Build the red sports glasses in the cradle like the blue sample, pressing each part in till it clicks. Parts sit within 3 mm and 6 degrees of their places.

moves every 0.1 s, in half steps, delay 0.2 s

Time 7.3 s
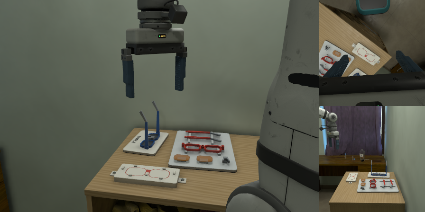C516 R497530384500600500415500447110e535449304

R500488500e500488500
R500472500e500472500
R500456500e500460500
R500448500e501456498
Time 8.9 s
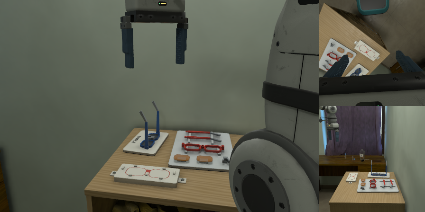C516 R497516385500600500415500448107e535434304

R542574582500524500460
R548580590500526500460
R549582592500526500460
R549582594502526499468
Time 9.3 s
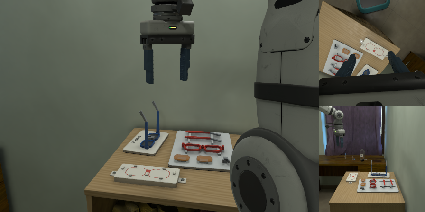C516 R504528399500600500408499460071e531434315

R549584594502526499500
R549584594502526499500
R549584594500528500500
R549582594500528500500
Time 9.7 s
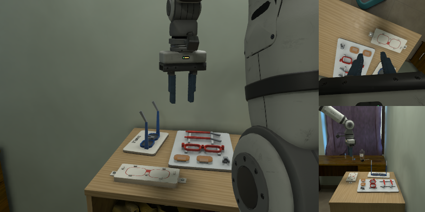C516 R514545418500600500403500477035e528439337

R549582594502526499500
R549584592502526499500
R547584592502528501500
R546580589502526501500
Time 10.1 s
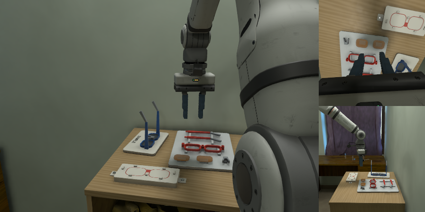C516 R524562437500600500400500496034e530449360

R538566574502520499500
R527550554501516498500
R514532531
R507522512
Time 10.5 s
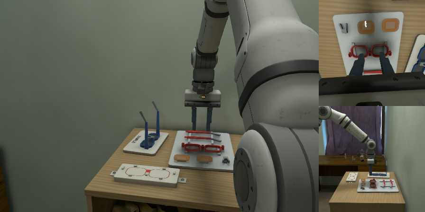C516 R532578454500600500401500513034e533464378

R501510502
hold
hold
R502504501502502501500
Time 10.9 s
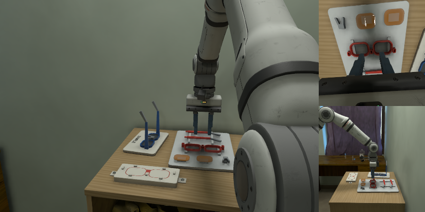C516 R534582457500600500401500516034e534469383

R506512502
R506526502
R502540501
R500548500
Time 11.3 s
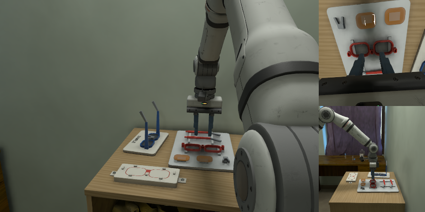C516 R534583457500600500401500516034e535469383

R500548500
R500534500
R500520500
hold
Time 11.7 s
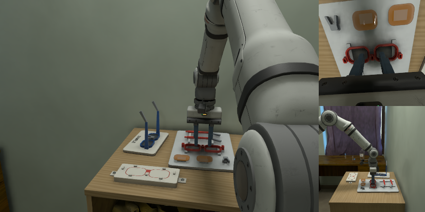C516 R534593457500600500401500516034e535474387

hold
R500498500500500500477
hold
hold
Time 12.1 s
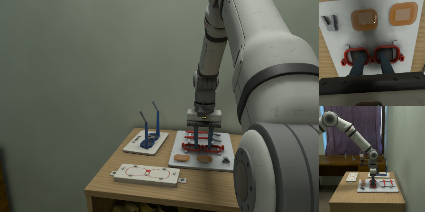C516 R534595457500600500401500516034e535475388

hold
hold
hold
hold
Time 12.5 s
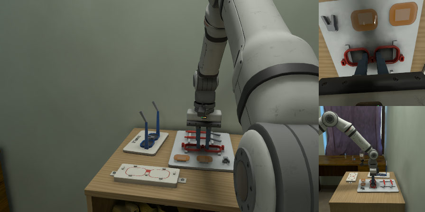C516 R534594457500600500401500516018e535475388

hold
R500490500500500500504
R499480498
R488466490
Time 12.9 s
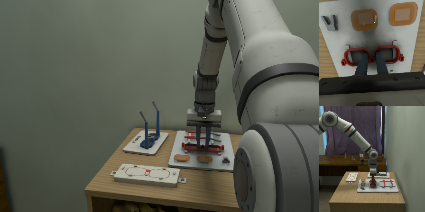C516 R534594457500600500401500516018e535475388

R475462480
R450470460
R428486441498502499500
R411494427
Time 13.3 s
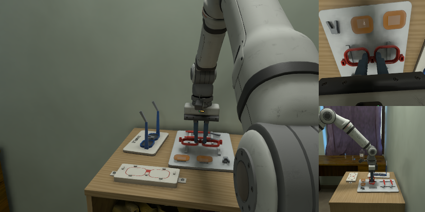C516 R531588454500600501401500516018e533471384

R404496423
R402496418498502501500
R402496418
R405496421498502501500
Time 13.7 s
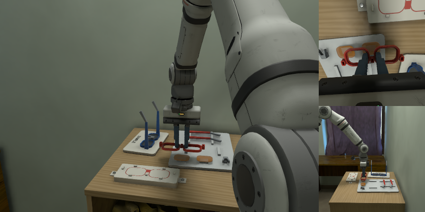C516 R513587439501600500402501517018e524463377

R409496427
R426498440
R446500457
R471506479
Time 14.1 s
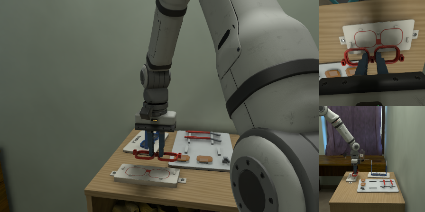C516 R493586423500600499402500519018e514458368

R490512493
hold
hold
hold
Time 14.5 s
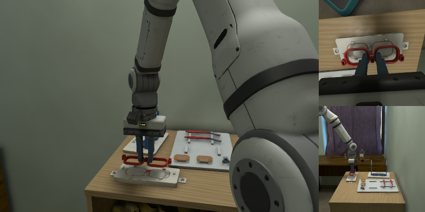C516 R488588419500600498402500519018e510457366

hold
hold
R505504497
R508508494502502499500
